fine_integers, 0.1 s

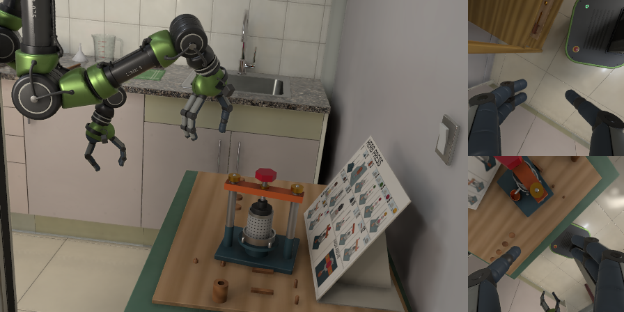R 438 -239 1116, 1 -1 -100, -89 -46 0, 79, tips 0 -49 146, 12 47 146, -12 48 147. L 231 229 843, 25 1 -97, -97 -5 -25, 59, tips 0 39 145, 12 -37 146, -12 -37 146. Base. Camera 155 -1387 1500, 28 89 -35, 96 -26 9
43752,-23943,111643,26783,-16371,123,7932,0,-4896,14555,1152,4735,14631,-1152,4756,14658,23135,22863,84272,-21343,20364,-2513,5948,0,3916,14515,1152,-3743,14646,-1152,-3743,14646,0,0,0

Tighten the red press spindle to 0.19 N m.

42223,-22414,111405,27250,-15692,-56,7978,0,-4961,14551,1151,4771,14630,-1151,4793,14657,23124,22864,84278,-21349,20368,-2520,5959,0,3941,14517,1152,-3779,14650,-1151,-3779,14650,-3,-8,-2
